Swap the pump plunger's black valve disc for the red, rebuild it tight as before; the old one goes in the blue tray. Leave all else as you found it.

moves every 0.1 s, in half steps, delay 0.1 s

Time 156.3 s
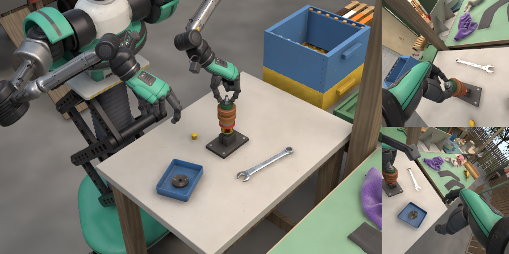C540 R466708511501600500594499465070t515504624i524589626m507589625r490540566l479539560e366699517 L511738562500600500400500501012t515473624i515435625m507457574r490460566l478461559e517668639

hold
L499500501500502500500
L500500503500518500500e503494514
L501500501500538500500
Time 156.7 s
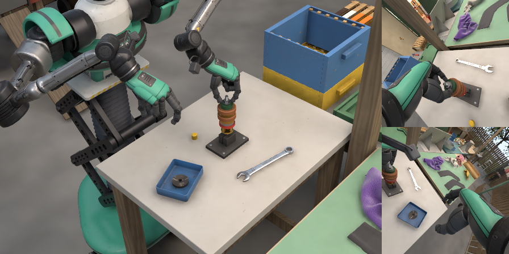C540 R466709511501600500594499465070t515504624i524589626m507589625r490540566l479539560e366699517 L510738562500600500400500502013t515473624i515434625m507456574r490460566l478461559e517668639

L501500501500548500500
L500498500500548500500
L500498500500534500500
L500498500500516500500
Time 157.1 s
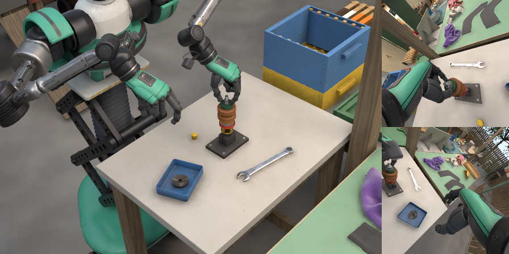C540 R466709511501600500594499466070t515504624i524589626m507589625r490540566l479539560e366699517 L511738562500600500405500532013t515473624i515434625m507456574r490460566l478461559e520668647

hold
hold
hold
hold
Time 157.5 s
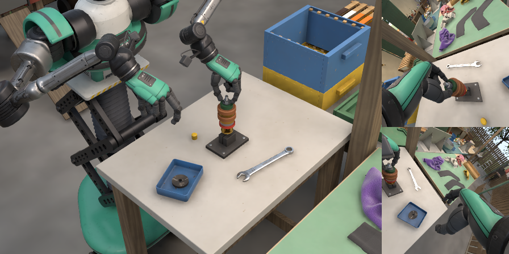C540 R466709511501600500594499465070t515504624i524589626m507589625r490540566l479539560e366699517 L511738562500600501408500539013t515473624i515434625m507456574r490460566l478461559e521668648

Lt500498500i500502500
Lt500495500i500504500
Li500504500
Lt499496500i500505500
Lt500496500i501505500
Lt500501500i501505500
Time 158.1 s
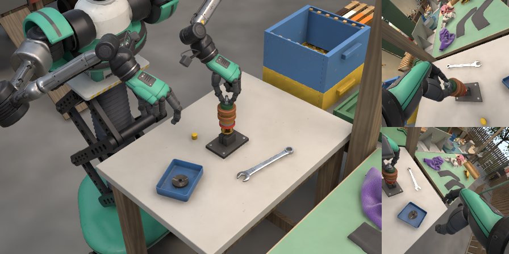C540 R466709511501600500594499465070t515504624i524589626m507589625r490540566l479539560e366699517 L511738562500600500408500539007t515469624i515438625m507456574r490460566l478461559e521668648

Lt501492498i501508498
Lt503476491i504523490m500500497r500499498l501499498
Lt505462481i507535480r500500497
Lt506460478i508537477m500500497l501500497
L499500501500504500500t506459478i508537477m500500497r500500497l500500498
L499502501500520500500m500500497r500500497l500500498
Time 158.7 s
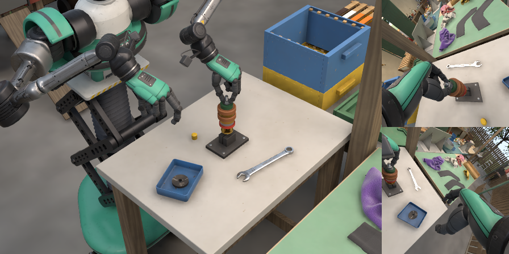C540 R466709511501600500594499465070t515504624i524589626m507589625r490540566l479539560e366699517 L511738562500600500408500539003t515467624i516441625m507456571r490460564l479460557e521668648

L500502500499542501500m500500497l500500498e510506535
L500502500500568503500m500500497r500500497l501499498
L500502500501586501500
L499502499500588500500m500500497r500499497l500499498e518530567
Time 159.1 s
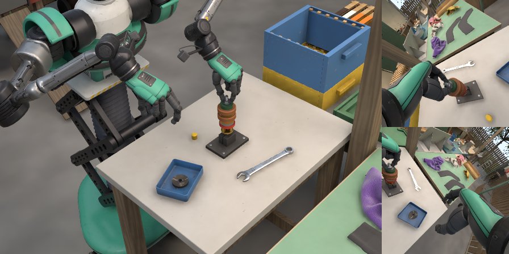C540 R466709511501600500594499466070t515504624i524589626m507589625r490540566l479539560e366699517 L511738562499600500423499563002t517466624i516441625m507456568r490460561l479460555e523670656

L497502500499582501500
L496502499499572501500t500461478m500500497r500499498l500500498
L496502499499564501500
L496502499500556503500
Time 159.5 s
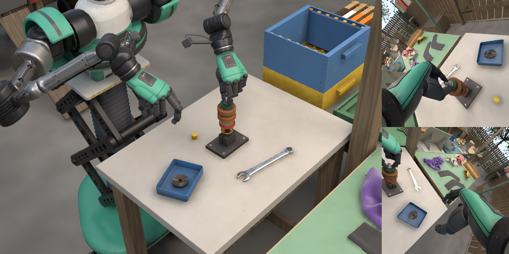C540 R466709511501600500594499466070t515504624i524589626m507589625r490540566l479539560e366699517 L511738562500600500471500596002t521465624i516441625m507456565r490459558l479459553e526676667

L493502499501552501500t497462479i508538477m500499499r499499499l500499499
L493502499501552501500e504516499
L493502499501550501500
L493502499501548501500t494463480r500499499
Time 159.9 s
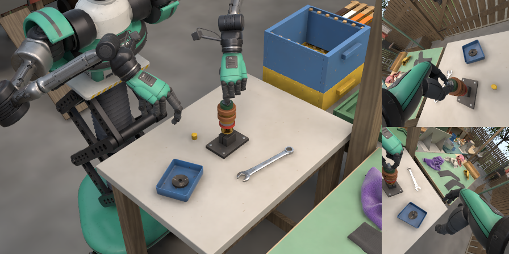C540 R466709511501600500594499465070t515504624i524589626m507589625r490540566l479539560e366699517 L511738562500600500509500600002t523465623i516441625m507455563r490458557l478459551e528680669

L493502501501546501500
L493502501501540501500
L493502501501532501500t492463480i508539476
L493502501501520501500
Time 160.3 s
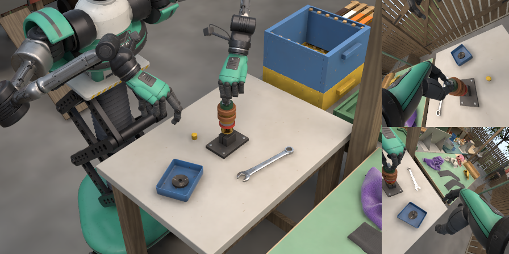C540 R466709511501600500594499465070t515504624i524589626m507589625r490540566l479539560e366699517 L511737561500600500540500592002t524465623i516441625m507455563r490457556l478458551e529685667

L493502501
hold
Lt491463479i508539475
Lt496471487i506531484
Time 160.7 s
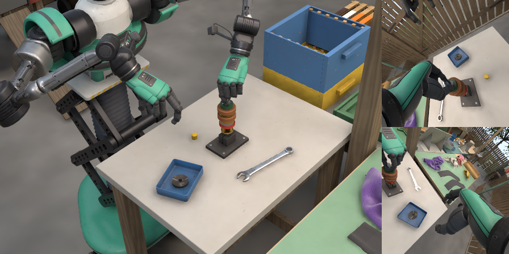C540 R466709511501600500594499465070t515504624i524589626m507589625r490540566l479539560e366699517 L511737561500600499547501588002t523465623i516441625m507455563r490457556l478458551e529686666

Lt496490497i502511496
Lt500501500i500499500
Lt500501500i500498500
Lt500501500i500498500
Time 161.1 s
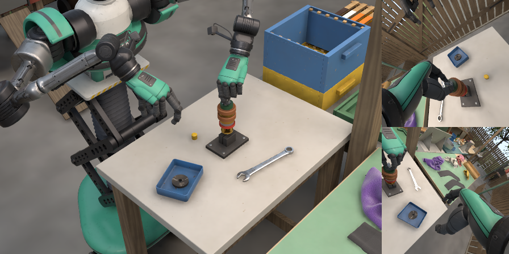C540 R466709511501600500594499465070t515504624i524589626m507589625r490540566l479539560e366699517 L511737561500600499547501588005t523467624i516440625m507455563r490457556l478458551e529686666

L497500503501502501500t500501500i500498500
Lt499505500i500496500m500500502r500501501l500501501
Lt495506500i499495500m500499504r500503503l500500503
Lt494504500m500500505r500502506l500501503
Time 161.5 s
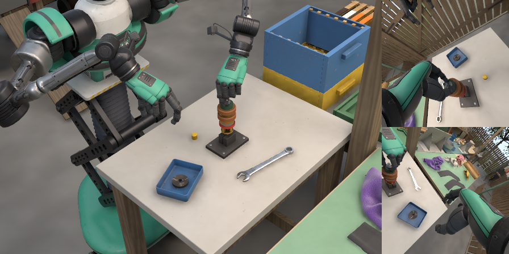C540 R466709511501600500594499465070t515504624i524589626m507589625r490540566l479539560e366699517 L510738562499600500548500588009t523470624i516436625m507455564r490458556l478459552e529686665

L500500500t494502500i500499500m499501507r500501504l501503504
L500500500500496500500t496500500m499502506r500500503l501502505
L500498500500486500500i500501500m499500503r500500502l500500503
L500498500500470500500m500500502r500500502l500499503e497480511
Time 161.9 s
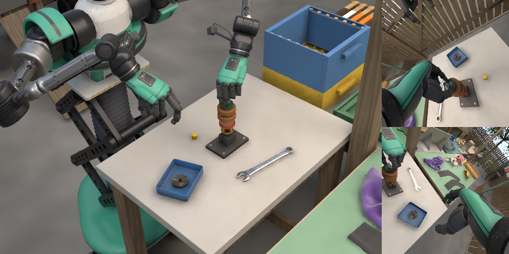C540 R466709511501600500594499465070t515504624i524589626m507589625r490540566l479539560e366699517 L510738562499600500546500589013t516473624i515433625m506456571r490460562l479461557e529686665

L500498500500452500500m500500502r500500502l500500502
L499498501500442500500t499500500m500500502r500500502
L499498501500446500500m500500502r500500502
L500498500500456500500r500500502e493474501
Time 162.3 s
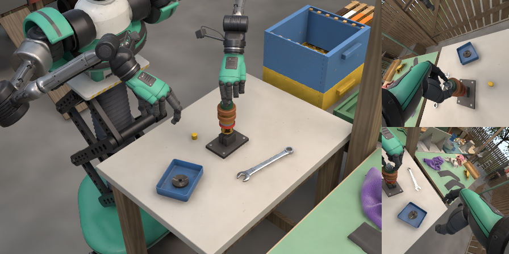C540 R466709511501600500594499466070t515504624i524589626m507589625r490540566l479539560e366699517 L510738562499600500513500599013t515473624i515433625m506456573r490460564l478461559e528681668

L500500500500474500500
L500500500500488500500
hold
hold
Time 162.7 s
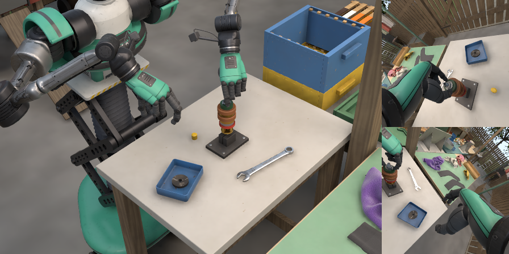C540 R466709511501600500594499465070t515504624i524589626m507589625r490540566l479539560e366699517 L511738562499600500496500600013t515473624i515433625m506456574r490460566l478461559e527678669

hold
Lt500496500i500505500
hold
Li500505500
Lt500497500i501506500
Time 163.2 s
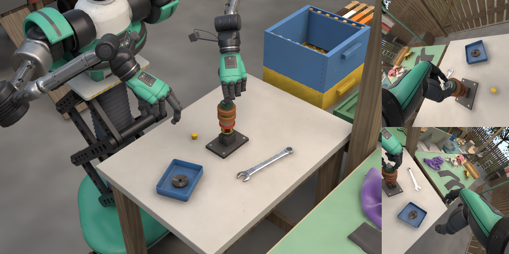C540 R466709511501600500594499465070t515504624i524589626m507589625r490540566l479539560e366699517 L510738562499600500496500600008t515470624i515437626m506456574r490460566l478461559e527678669

Lt500497500i501506500
Li501506500
Lt500493498i501509497
Lt502477491i504524489m500500497r500499498l501500498
Lt505464482i508537478r500500497
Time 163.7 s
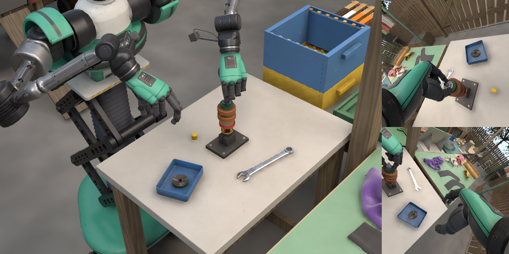C540 R466709511501600500594499465070t515504624i524589626m507589625r490540566l479539560e366699517 L510737562499600500496500600005t515469624i516440626m506456574r490460566l478461559e527678669

Lt506461479i508539476m500500497l501499497
L497502503500508500500t505460479i505539476m500500497r500500497
L499502501501522499500t506461479m500500497r500500497l501500498
L500502500501534499500m500500497l500500498
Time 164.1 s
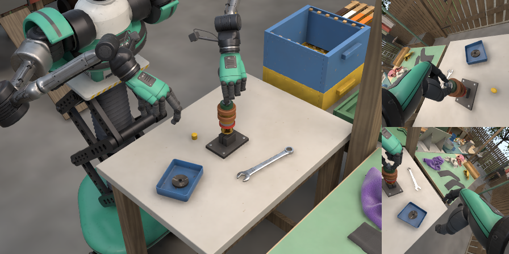C540 R466709511501600500594499465070t515504624i524589626m507589625r490540566l479539560e366699517 L510738562499600500498500600003t514467624i516442625m506456571r490460563l479460556e527678669

L500502500500538500500m500500497r500500497l500500498
L499502501500538500500
L499502501501538501500m500500497r500499497l500499498
L497502500501538501500e504512487
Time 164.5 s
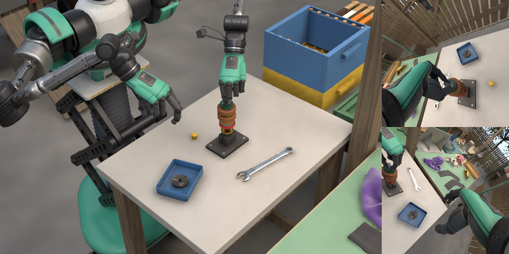C540 R466709511501600500594499466070t515504624i524589626m507589625r490540566l479539560e366699517 L511737562500600500523500597002t519466624i516441625m506456567r490460560l479460554e528682668

L496502501500536500500t500462480m500500497r500499498l500499498
L496502501500532500500
L496502501501528501500
L494502503501522501500t496463480m500499498r499499499l500499499
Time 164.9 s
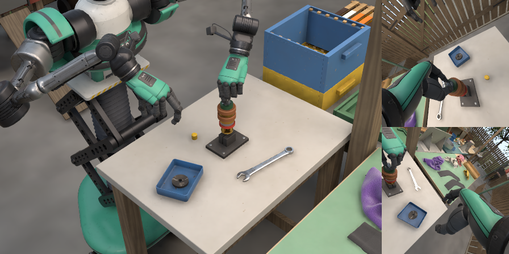C540 R466709511501600500594499465070t515504624i524589626m507589625r490540566l479539560e366699517 L511737561499600500546501589002t522466623i516441625m506456564r490459557l478459552e529685666

hold
hold
hold
Lt496480492i504522490
Lt500501500i500501500
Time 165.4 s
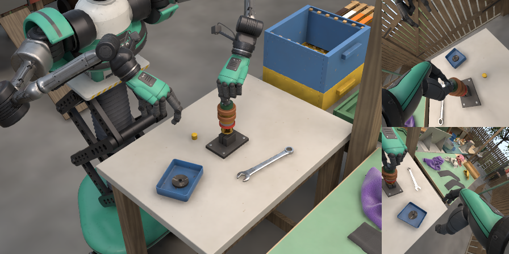C540 R466709511501600500594499465070t515504624i524589626m507589625r490540566l479539560e366699517 L511737561499600500554501584002t523465623i516441625m507455562r490458556l478458551e529686664

Li500499500
Lt500501500i498499500
Lt500501499i499499499
Lt500502500i499499499
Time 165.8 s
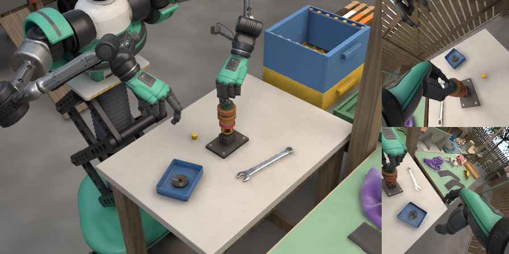C540 R466709511501600500594499465070t515504624i524589626m507589625r490540566l479539560e366699517 L510738562499600500554501584006t524467624i516438626m507455562r490458556l478458551e529686664

Lt497505500i499495499m500500502r500500503l501502502
Lt494505501m500501507r500501504l500501503
Lt493504501i499495500m500501505r501503505l501502506
Li500499500m500501508r500501506l500500504
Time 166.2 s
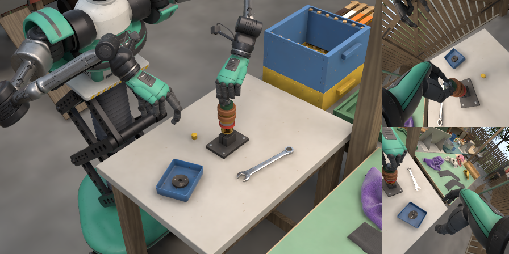C540 R466709511501600500594499465070t515504624i524589626m507589625r490540566l479539560e366699517 L510738562499600500554500584011t521471624i515434625m507455564r490458559l478459553e529686664

Lt497500500i500501500l500500503
Lt498500500m500500505r500499503l500500502
L499498501r500500502
Lm500500502
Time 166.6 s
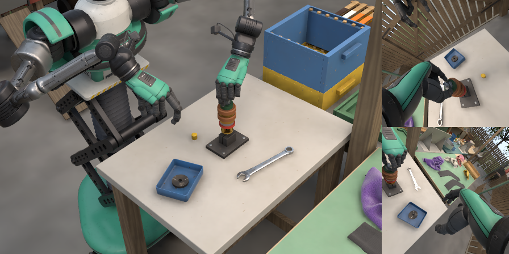C540 R466709511501600500594499465070t515504624i524589626m507589625r490540566l479539560e366699517 L510738562499600500554500584013t516473624i515433625m507457572r490460564l478460557e529686664

Lr500500501l500501501
hold
hold
R507520521500496500500t500506500i499495500m499494500 L500470500t500506500i500494500l501500501
R512540544500492500500t500512500i499490500m499489500 L506444503500498500500t500512500i500488500
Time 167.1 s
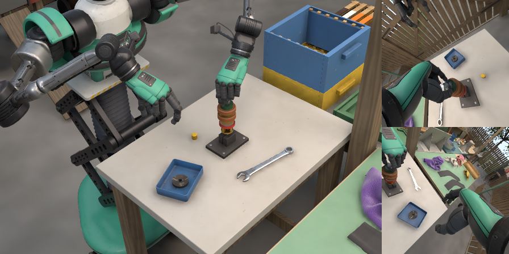C540 R466709511501600500594499466070t514505624i524589626m507589625r490540566l479539560e366699517 L510737562499600500554500584013t515473624i515433625m507457574r490460566l478461559e529686664

R518556561500490500500t500512500i500489500m500488500 L530446521500486506500t500512500e498484527
R521562569500490500500t500511500i500489500m500488500 L558468544501474513500e498496552
R522566574500488500500t501500500i500499500m500499500 L576488560503466517500e498508564
R524568575500488500500t501506499i500497499m500497499r500500499l500500499 L582500563503462520500i500499500e495516566
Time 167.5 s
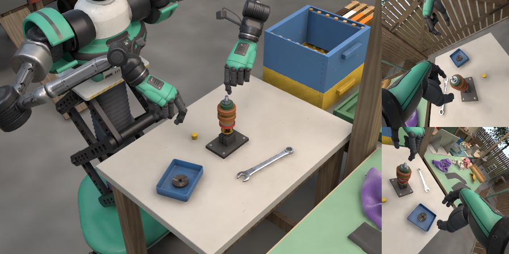C540 R470721524501600500596499473043t515518624i524576626m506575625r490540566l479539560e367702517 L518728568493600500543503590031t515485624i515421625m507457574r490460566l479461560e528684670

R524568572500488500500t500501500i500495500m500496500r500500501l500501500 L582502563503462520500e494516565
R521566572500488500500t500504500i500495500m500495500l500501500 L582502563503462520500
R521566572500490500500t500499500i500501500m500501500r500500501l500500501 L580504561504462518500
R521568572501490501500t500508499i500497499m500498499r500500499l500500499 L582506563504462518500
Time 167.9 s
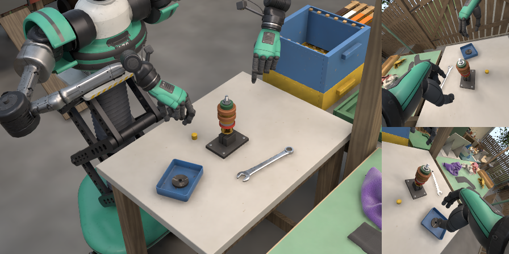C540 R475736540501600500598499481037t515520624i524572626m506572625r490540566l479540559e371708517 L535728581478598498515505599032t515486624i515421625m507457574r490460566l479461560e527687684

R522566571500488500500t500501500i500499500m500499500r500500499l500499500 L582504563501464518500
R522566571501488499500t500503500m500498500 L580504564501464518500
R521568572501488499500t501508499i499495500m500495500r500500498l500500498 L580504564503462517500
R521568572500488500500t500502500i500499500m500499500r499500500l501500500 L577504561503464517500e493502524
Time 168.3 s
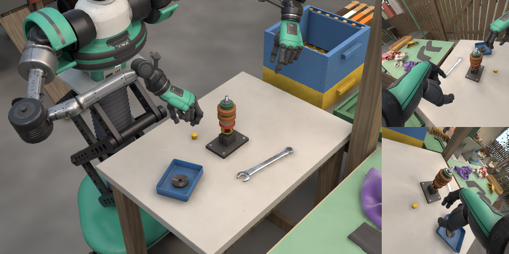C540 R480750555500600501599500489034t515523624i524572625m506571625r490540566l479539559e379715518 L552729594466594492487504599032t515486624i515421625m507457574r490460566l479461560e525691693

R522566571500488500500t500498500m500501500r500500501 L563502550503470514500
R519566565500490500500l500500501 L545500537503478511500
R512560544i500501500 L525502520503488506500
R504550521501496499500i500501500
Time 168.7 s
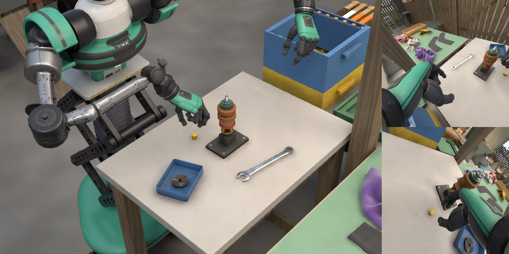C540 R484764569500600501600500497033t515523624i524571625m506571625r490540566l479539559e388723521 L564730603459590486468500595032t515486624i515421625m507457574r490460566l479461560e523692696

R501530507501498499500 L500500500
R500512500 L499498499500500500500
hold
hold
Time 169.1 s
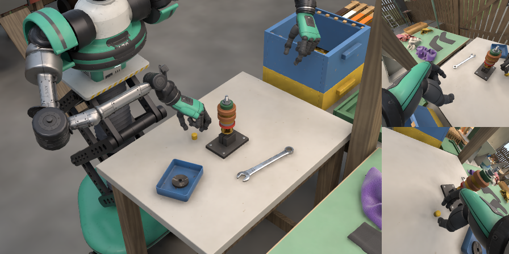C540 R485770571500600501600500498034t515522624i524571625m506572625r490540566l478539559e389726522 L565730603459590486467500594032t515486624i515421625m507457574r490460566l479461560e523692696

L499500501
hold
R499502501
R499518501
R500536503
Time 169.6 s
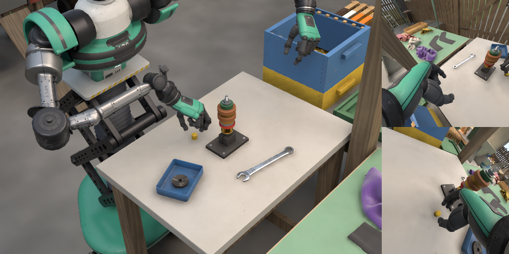C540 R485770571500600501600500498034t515522624i524571625m506572625r490540566l478539559e389726522 L565730603459590486467500594032t515486624i515421625m507457574r490460566l479461560e523692696

R500538503
R500530503
R500518500499500499500
hold
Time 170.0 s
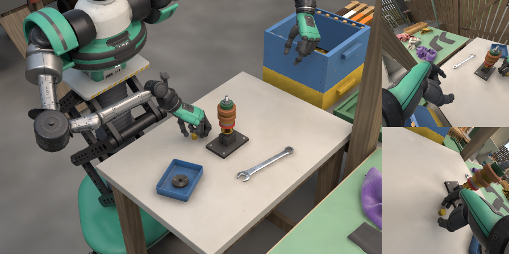C540 R485778571500600501600500498034t515522624i524571625m506572625r490540566l478539559e389729524 L565730603459590486467500594032t515486624i515421625m507457574r490460566l479461560e523692696

hold
hold
R500502500t500504500i500495500m500496500
R500506500
Ri500495500m500496500
